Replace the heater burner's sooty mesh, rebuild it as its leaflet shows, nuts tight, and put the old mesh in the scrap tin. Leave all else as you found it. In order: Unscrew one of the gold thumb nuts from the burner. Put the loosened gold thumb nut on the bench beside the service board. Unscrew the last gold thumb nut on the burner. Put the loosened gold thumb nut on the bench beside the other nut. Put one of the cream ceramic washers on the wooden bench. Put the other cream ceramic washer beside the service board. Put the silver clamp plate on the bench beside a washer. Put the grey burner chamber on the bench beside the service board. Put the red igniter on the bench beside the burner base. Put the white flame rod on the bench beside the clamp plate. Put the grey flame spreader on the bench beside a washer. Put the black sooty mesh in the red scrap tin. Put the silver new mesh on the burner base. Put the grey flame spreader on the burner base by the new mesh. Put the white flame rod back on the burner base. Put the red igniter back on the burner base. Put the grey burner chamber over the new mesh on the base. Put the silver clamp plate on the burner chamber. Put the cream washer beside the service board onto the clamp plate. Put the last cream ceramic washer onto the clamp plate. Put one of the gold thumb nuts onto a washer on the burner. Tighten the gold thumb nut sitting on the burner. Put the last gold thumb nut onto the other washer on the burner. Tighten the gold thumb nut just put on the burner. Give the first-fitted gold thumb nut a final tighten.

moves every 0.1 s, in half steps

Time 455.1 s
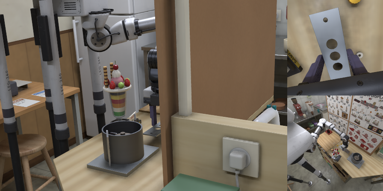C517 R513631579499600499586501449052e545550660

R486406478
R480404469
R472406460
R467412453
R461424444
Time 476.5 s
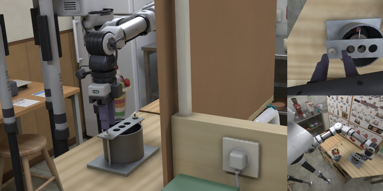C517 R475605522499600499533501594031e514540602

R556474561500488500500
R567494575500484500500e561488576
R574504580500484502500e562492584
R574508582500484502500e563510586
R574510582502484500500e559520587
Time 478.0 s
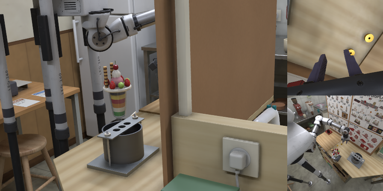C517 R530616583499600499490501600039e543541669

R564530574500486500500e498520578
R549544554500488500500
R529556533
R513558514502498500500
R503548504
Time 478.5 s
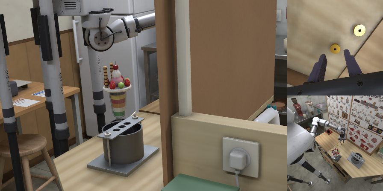C517 R540628593498600499483500599039e543547681

R500528500
R500510500
hold
hold
hold
R500518500
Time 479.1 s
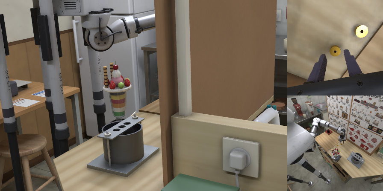C517 R539630593499600499483500599039e544549680

R500536500
R500542500
R500532500
R500518500
hold
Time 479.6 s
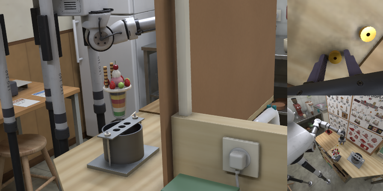C517 R540638593499600500483500599039e545553679

hold
R500500500500500500461
hold
hold
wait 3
R500496500
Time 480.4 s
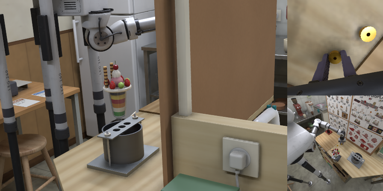C517 R540638593499600499483500599026e545553679

R500476500
R497454496
R482440479500496500500
R462438458500494500500
R444442437500492500500
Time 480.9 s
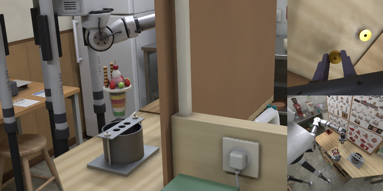C517 R536627589499600499481501598026e544547676

R436450426500490500500
R431454423500488500500
R431456421500488500500
R431456423500490500500
R431454421498490500500
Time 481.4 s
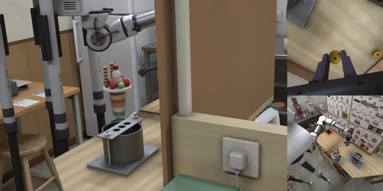C517 R518615570499600500472500596026e542540655

R431454421498490500500
R431454423500488500500
R429456424500488500500
R431456421500490500500
R431456421498490500500
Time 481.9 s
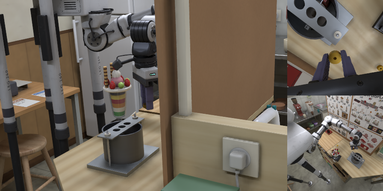C517 R500603549499600500463500593026e534535632

R431456421498490500500
R431458423500490500500e448494418
R429458424500488500500
R431458423500488500500
R433462425498490498500
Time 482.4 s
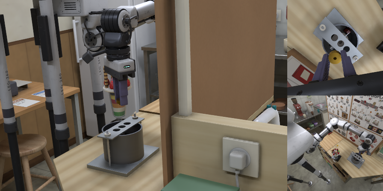C517 R482592529498600500453499589026e520532611

R444490439498492498500
R459520457498494500500
R482542477
R495546493
R500530500500500500500
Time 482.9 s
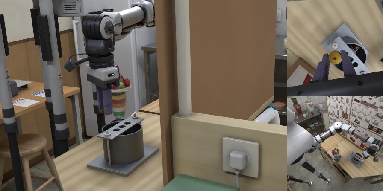C517 R473596519498600499450500586026e512536601

hold
hold
hold
R500520500
R500538500
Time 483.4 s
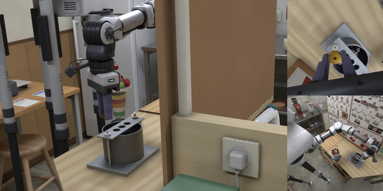C517 R473600520499600499450500586026e512537601

R500548500
R500542500
R500534502
R500522502
R500510500
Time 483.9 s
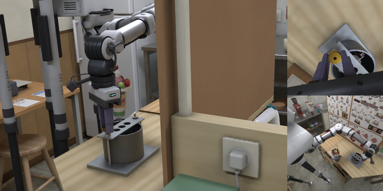C517 R473609519498600499450500586026e513541600

hold
hold
R500502500
R500504500502508500500
R500506500502546500500
R500506500500588500500
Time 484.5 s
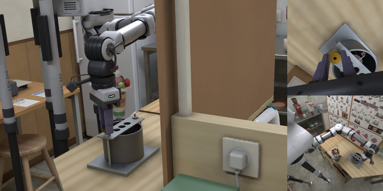C517 R473609519498600499461500592026e513542600

R500506500500612500500
R500506502500618500500
R500506502500618500500
R500506502500618500500
R500506502500618500500
